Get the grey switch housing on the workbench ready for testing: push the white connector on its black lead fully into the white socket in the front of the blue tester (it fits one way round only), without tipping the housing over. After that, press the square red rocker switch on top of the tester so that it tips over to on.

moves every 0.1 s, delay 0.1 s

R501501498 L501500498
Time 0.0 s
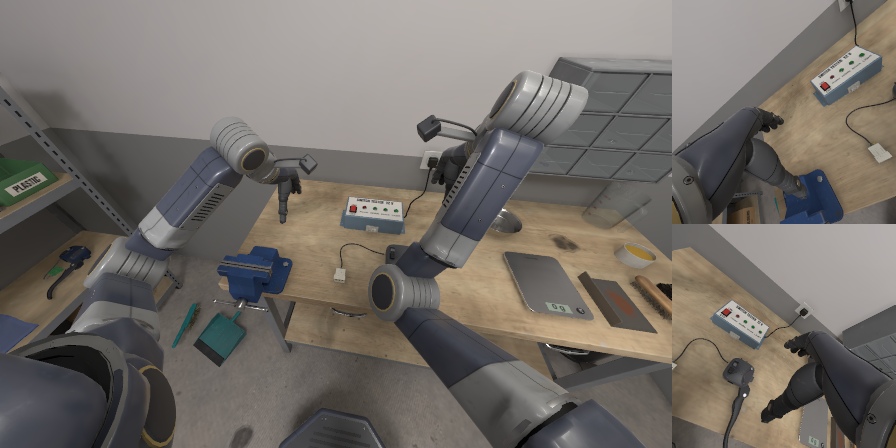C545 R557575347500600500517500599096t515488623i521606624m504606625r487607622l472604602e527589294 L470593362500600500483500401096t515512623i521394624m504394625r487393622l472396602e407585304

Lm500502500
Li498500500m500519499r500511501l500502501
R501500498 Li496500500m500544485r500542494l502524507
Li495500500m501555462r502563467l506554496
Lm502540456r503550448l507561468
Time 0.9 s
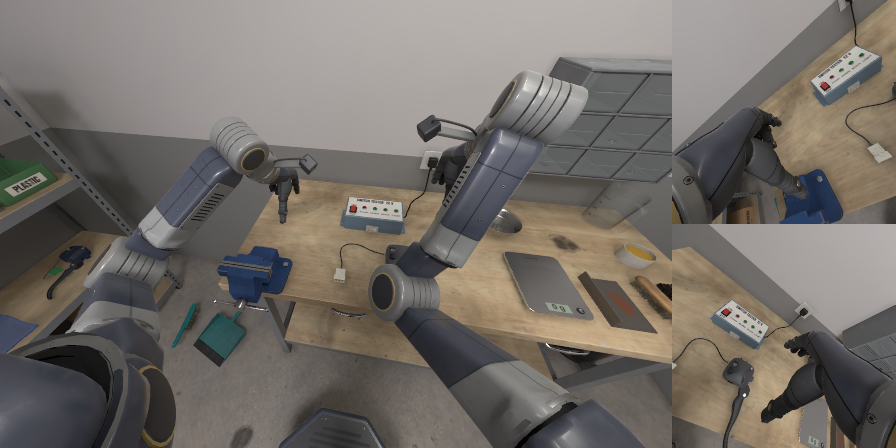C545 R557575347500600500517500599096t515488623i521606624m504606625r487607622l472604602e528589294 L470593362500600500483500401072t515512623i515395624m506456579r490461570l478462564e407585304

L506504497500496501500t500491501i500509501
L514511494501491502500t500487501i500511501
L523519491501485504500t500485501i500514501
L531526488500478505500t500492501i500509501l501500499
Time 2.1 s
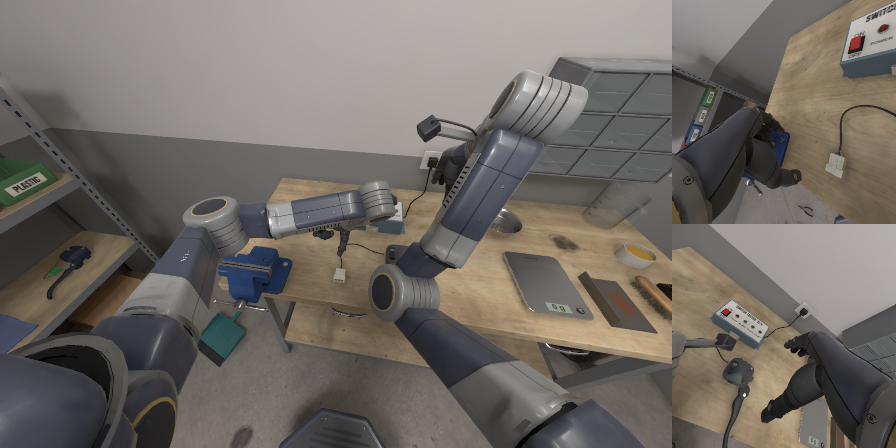C545 R557575347500600500517500599096t515488623i521606624m504606625r487607622l472604602e527589294 L497623353484598486566500425044t515493625i515413625m506456574r490460566l479461559e444575321

L512529495496474503500e541501497
L509529496496474503500e541506494
L506528496496475502500e537509492
L503526497496477501500e534510491
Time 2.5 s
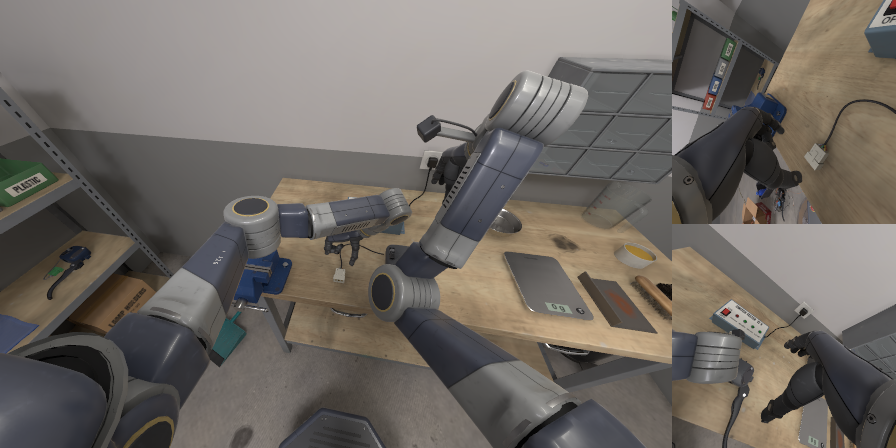C545 R557575347500600500517500599096t515488623i521606624m504606625r487607622l472604602e527589294 L502638351488596473592500462045t515495625i515413625m506456574r490460566l478461559e464575319

L500520497496482501500
L498515497497487501500
L498509496498492500500
L498503496
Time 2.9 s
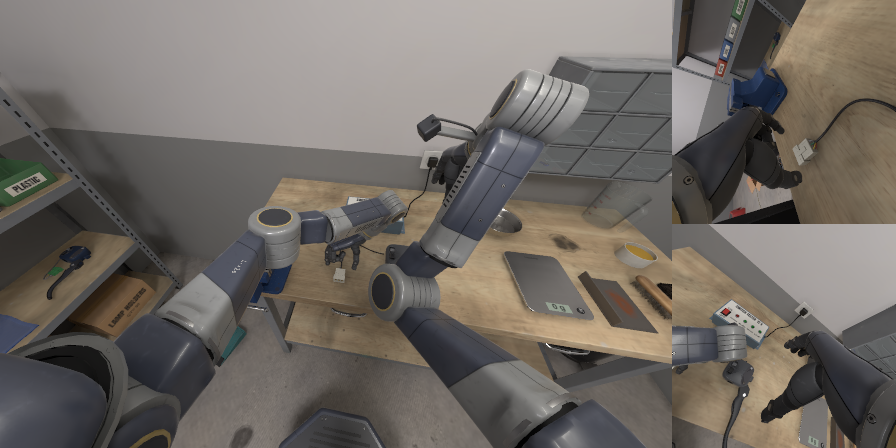C545 R557575347500600500517500599096t515488623i521606624m504606625r487607622l472604602e527589294 L503644350494594466598500483045t515495625i515413625m506456574r490460566l478461559e471578316

hold
hold
L499501497i500501500
L498506497t500492500i500509500
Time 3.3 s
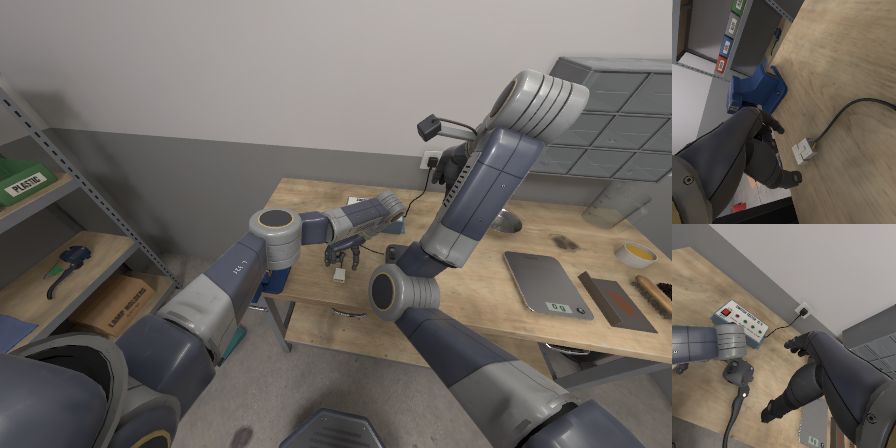C545 R557575347500600500517500599096t515488623i521606624m504606625r487607622l472604602e527589294 L503644351494594466598500483045t515495625i515413625m506456574r490460566l478461559e471578316

L498512497t500489500i500512500
L498516497t500490500i500512500
L498517497501500500500t500491500i500512500
L497515496t500491500i500512500
